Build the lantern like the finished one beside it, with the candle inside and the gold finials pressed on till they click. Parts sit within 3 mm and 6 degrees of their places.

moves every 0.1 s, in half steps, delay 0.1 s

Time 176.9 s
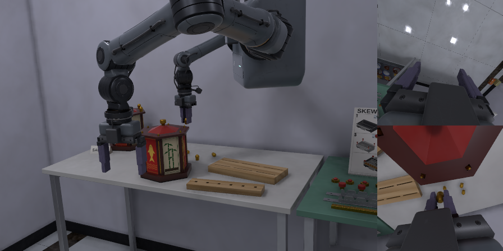C513 R490597710500600500416500555020e553498729 L452582498500600500405500532094e503484454

R488490444500462498500
R493510469498478500500
R498514486498490500500
R501508496
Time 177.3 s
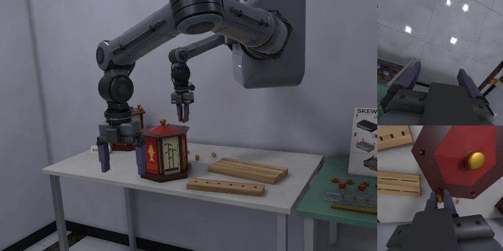C513 R488596700500600500406500534020e548500729 L452582498500600500405500532094e503484454

hold
hold
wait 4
R500504502
R499510504500500502500
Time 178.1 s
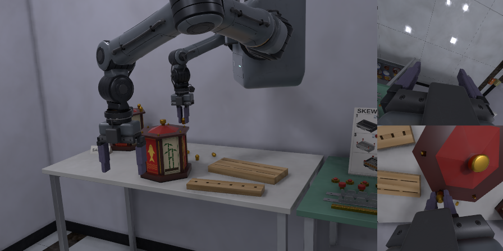C513 R488597700500600500406500533020e548500729 L452582498500600500405500532094e503484454

R500514502
R502514500
R500512500
R498512500
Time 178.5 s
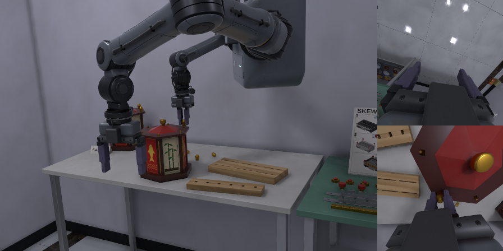C513 R488600700500600500406500533020e548501729 L452582498500600500405500532094e503484454

hold
hold
hold
R502506500
R504510501
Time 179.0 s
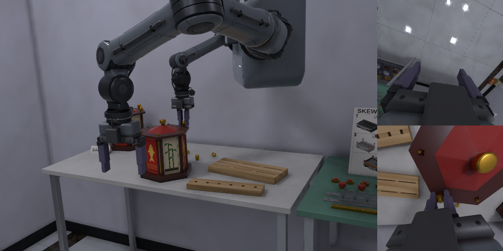C513 R488601700499600500406500533020e548501729 L452582498500600500405500532094e503484454

R504510499500500498500
R504512499
hold
R504512499
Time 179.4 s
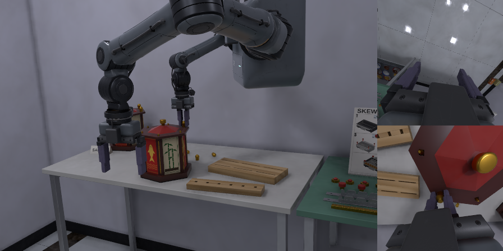C513 R488601700500600500406500533020e547501729 L452582498500600500405500532094e503484454

hold
hold
R502506498
R500502500500500500500
hold
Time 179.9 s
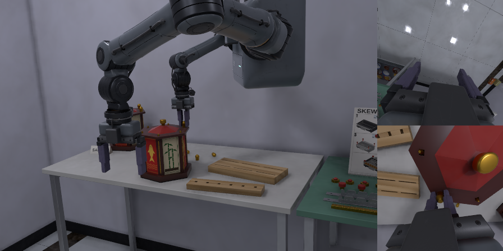C513 R488601700500600500406500533020e547501729 L452582498500600500405500532094e503484454

hold
hold
R500500500500500500512
hold
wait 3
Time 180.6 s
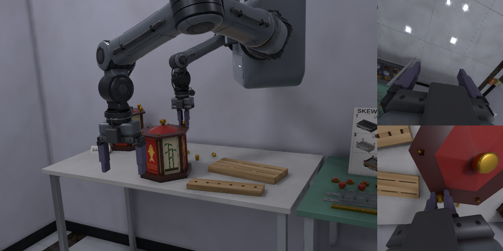C513 R488601700500600500406500533031e547501729 L452582498500600500405500532094e503484454

hold
R500490500
R500472500
R506464513504496499500
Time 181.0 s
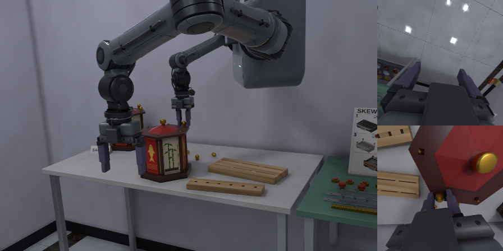C513 R488599700500600500406500533032e548500729 L452582498500600500405500532094e503484454

R516470539513486496500
R525498562519480495500
R531536573521478495500
R533562576521478497500
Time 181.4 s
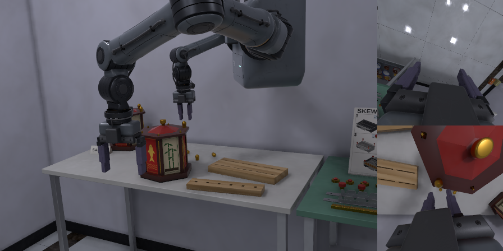C513 R492596710502599510403500522032e552498729 L452582498500600500405500532094e503484454

R531574573519480497500
R526578567519482497500e494512501
R522582558516484498500e488518500
R521588550514484500500
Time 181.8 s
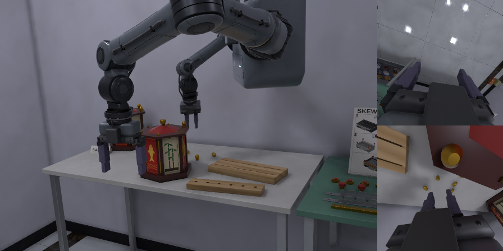C513 R498613726502597525400500507032e551500729 L452582498500600500405500532094e503484454

R516594541514486500500
R512594530510490501500
R506588517506494501500
R505572509504496501500
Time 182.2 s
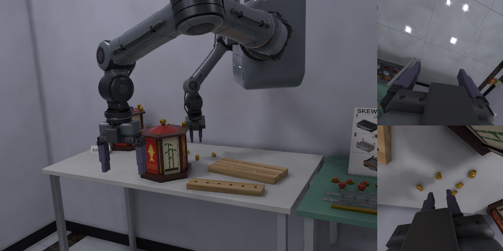C513 R502634734500594533400501498032e542508729 L452582498500600500405500532094e503484454

R500548502
R500524500
R500508500
R500502500
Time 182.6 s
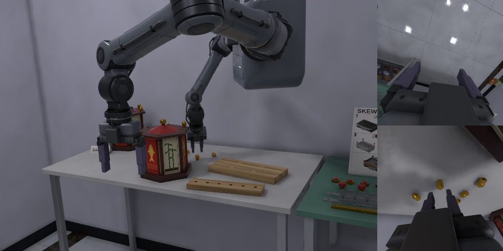C513 R502643735499594534400500497032e538512728 L452582498500600500405500532094e503484454

hold
hold
hold
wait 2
R498520498
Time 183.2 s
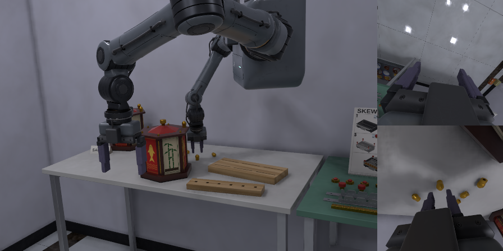C513 R502643735499594534400500497032e538512728 L452582498500600500405500532094e503484454

R497538495
R499540494
R498530498
R500516502
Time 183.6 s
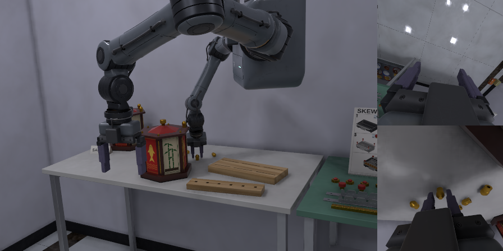C513 R502651734499594534400500497032e534517727 L452582498500600500405500532094e503484454

hold
R500500500
hold
R500500500500500502468
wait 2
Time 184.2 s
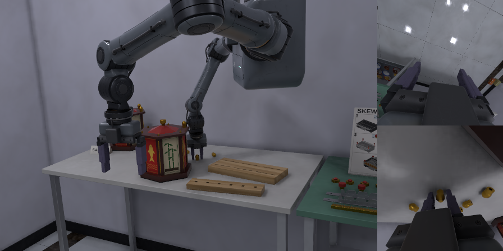C513 R501651734499594534400499497032e534518727 L452582498500600500405500532094e503484454

hold
hold
hold
R500496500
R500480500
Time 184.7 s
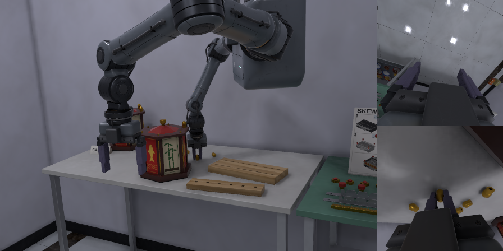C513 R501651734499594534400500497020e534518727 L452582498500600500405500532094e503484454

R498460502
R491434503500498500500
R485412506500494498500
R473404508500490498500
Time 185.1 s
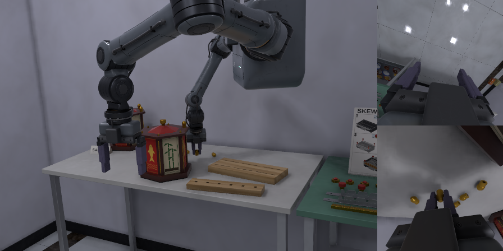C513 R500640734498594534400499496020e541509729 L452582498500600500405500532094e503484454

R461402506500486500500
R450404497500482500500
R445408488500480500500
R441414475500478500500
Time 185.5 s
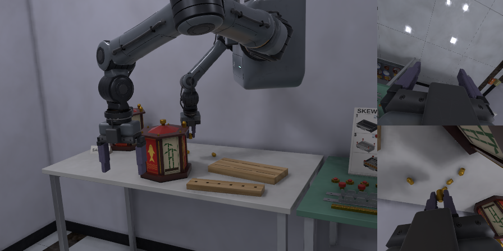C513 R491618735494594534401500484020e548501729 L452582498500600500405500532094e503484454

R441418465500476498500
R440422455500474498500
R441430447500474500500
R444448443500472500500
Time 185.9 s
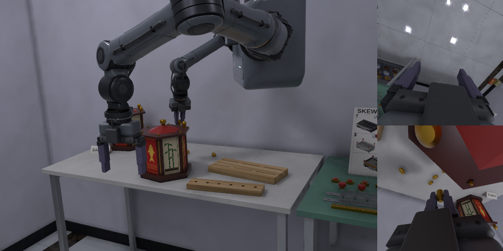C513 R478600726488594532406500466020e546501729 L452582498500600500405500532094e503484454

R449466448500472498500
R465492464500480498500
R480512483500490500500
R495514495
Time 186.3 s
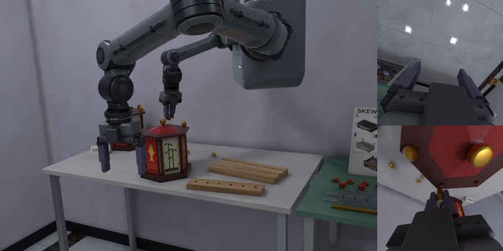C513 R469594717484594530413501450020e540504729 L452582498500600500405500532094e503484454

hold
R500500500
hold
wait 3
R500508500
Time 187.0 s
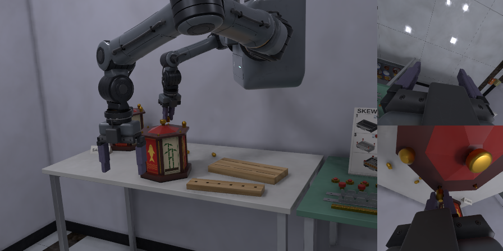C513 R468595716483594530414501449020e539504729 L452582498500600500405500532094e503484454

R498516500498500500500
R500518500
R500514500
R500508500
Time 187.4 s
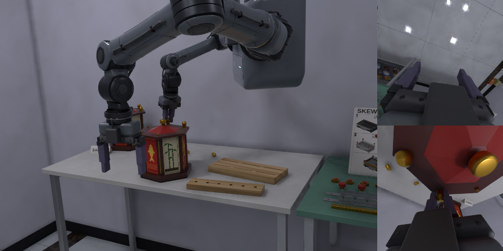C513 R468599716483594529414500449020e539505729 L452582498500600500405500532094e503484454

hold
R500502500
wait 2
R502506498
R502510498
R504512499498498498500
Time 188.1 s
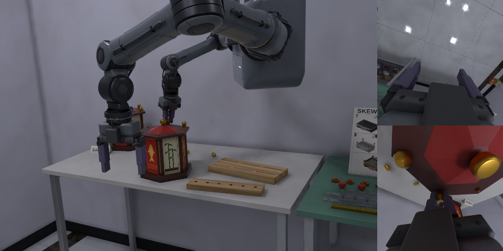C513 R468599716483594529414500449020e539505729 L452582498500600500405500532094e503484454

R507514497
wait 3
R505516497
R505518497
hold
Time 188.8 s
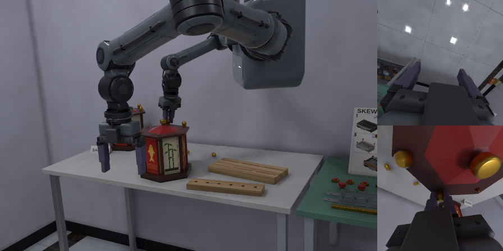C513 R468599716483594529414500449020e539505729 L452583498500600500405500532094e503484454

hold
hold
R503510496
R500502498500500500500
R500502500
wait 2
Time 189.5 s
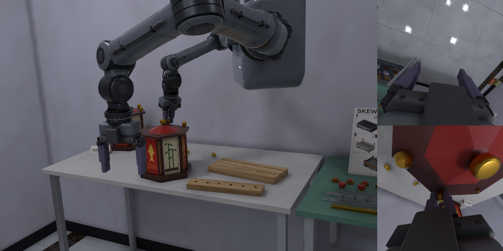C513 R468599716483594529414500449020e539505729 L452582498500600500405500532094e503484454

R500502500500500500512
hold
hold
hold
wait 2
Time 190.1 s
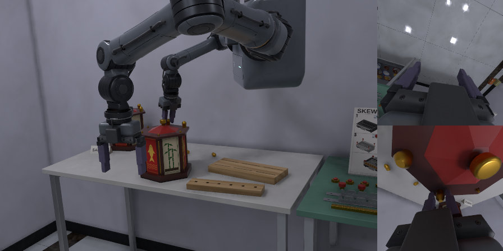C513 R468599716483594529414500449032e539505729 L452582498500600500405500532094e503484454

R500496500
R500480500
R499464504498504500500
R497466518487516494500
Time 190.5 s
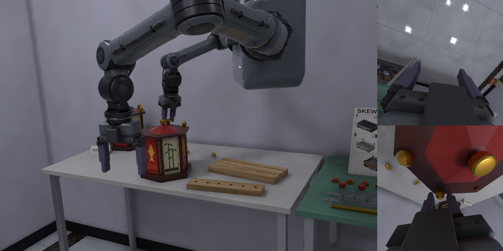C513 R468595716483594529414500450032e540504729 L452582498500600500405500532094e503484454

R495484534475530488500
R489520547466540487500
R486558554460544486500
R490578555461544490500
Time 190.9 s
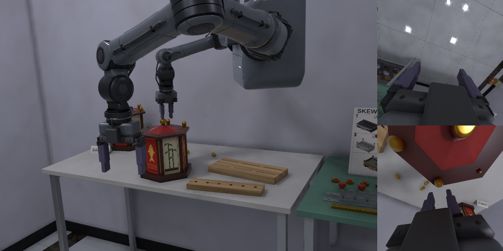C513 R466599726498600507403500476032e535506728 L452582498500600500405500532094e503484454

R496584552464540495500
R509590548468536497500
R516592541472534500500
R522594532475528502500
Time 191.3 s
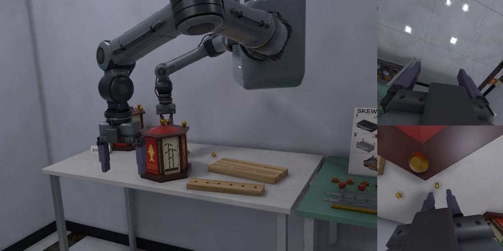C513 R467619736500598481400501505032e528515726 L452582498500600500405500532094e503484454

R523594522481524503500
R522590515488518502500
R515582508491510503500
R508560503
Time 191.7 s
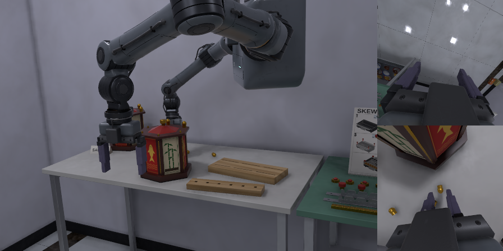C513 R471639740495595470402500518032e522527722 L452582498500600500405500532094e503484454

R504536503500502500500
R499516504
R500504500
hold
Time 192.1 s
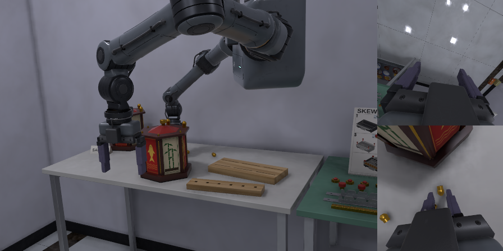C513 R472644740494595470402500519032e520530720 L452582498500600500405500532094e503484454

hold
hold
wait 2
R498520500
R496538497
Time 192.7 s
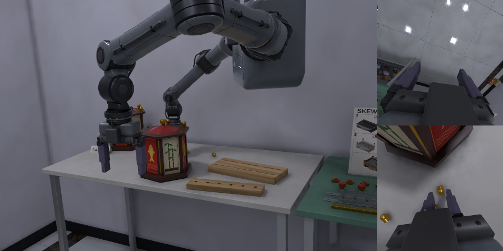C513 R472645740494595470402500519032e519532719 L452582498500600500405500532094e503484454

R497540493500498502500
R500532498
R500518502500500500500
hold
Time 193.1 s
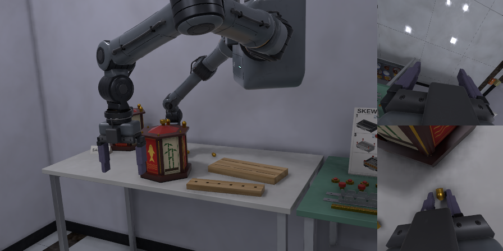C513 R472652739494595469402500518032e515538714 L452582498500600500405500532094e503484454

hold
hold
R502500500500500500468
hold
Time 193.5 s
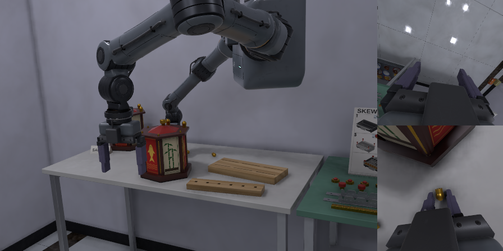C513 R471652739494595469402500518032e515538714 L452582498500600500405500532094e503484454

hold
hold
hold
hold
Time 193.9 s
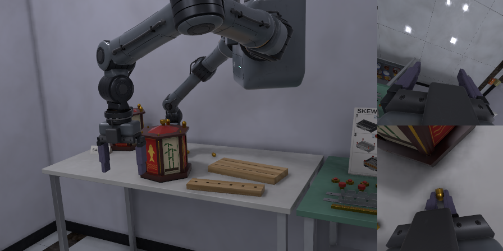C513 R472652739494595469402500518020e515538714 L452582498500600500405500532094e503484454

R500496500
R500480500
R500460500
R502436500
R502416498500498500500e544426541
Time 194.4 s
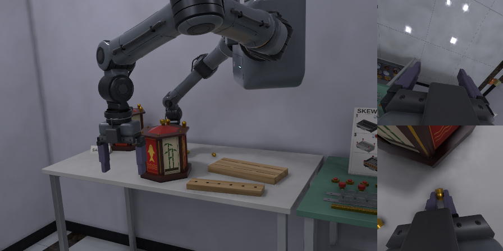C513 R472646739494595470402500518020e520530720 L452582498500600500405500532094e503484454

R505404497504492499500
R507400493509486497500
R510400487512478498500
R511402483516472498500
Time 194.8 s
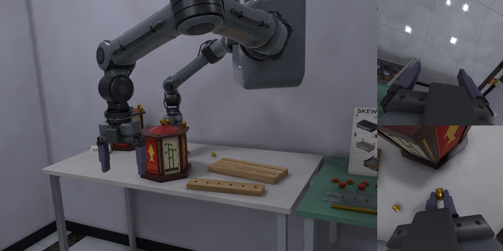C513 R473624738497597475401499511020e531513727 L452582498500600500405500532094e503484454

R512406475520464499500
R515410468526456502500
R514420458532448505500
R514432449535442509500
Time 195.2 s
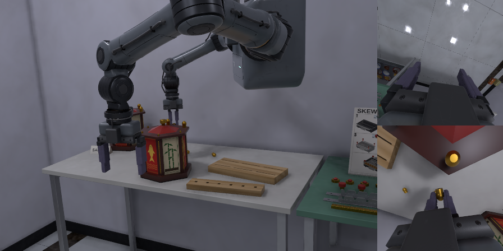C513 R476603733500600493402499480020e543502729 L452582498500600500405500532094e503484454

R511446443534440513500
R509458439532440517500
R508470436529440521500
R506476434528440527500e552474494
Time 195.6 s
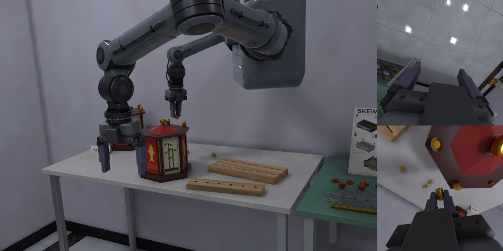C513 R478592720486597518421500438020e553494729 L452582498500600500405500532094e503484454

R506482432524438530500
R504488432520438531500
R506492436515444533500e574468479
R505494440511448532500e570476478
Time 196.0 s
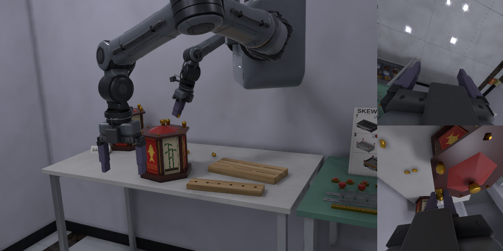C513 R479588705456587521458500409020e567488726 L452582498500600500405500532094e503484454

R503496442507448533500e558484480
R502498446505446535500e545496485
R504500448503444537500
R504500446498442538500
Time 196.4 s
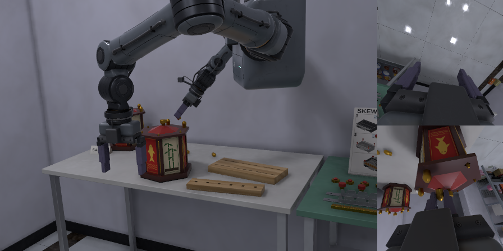C513 R481588692431572502497500400020e577486723 L452582498500600500405500532094e503484454

R504504444494440540500
R506510444490438539500
R508514449486440536500
R508516459483446532500
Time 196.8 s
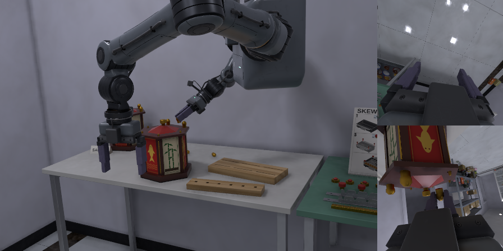C513 R482589680420548464541500409020e570492726 L452582498500600500405500532094e503484454

R507518469484456524500e430540520
R505518482490472513500e441530513
R503516490495488505500
R503508496498496502500
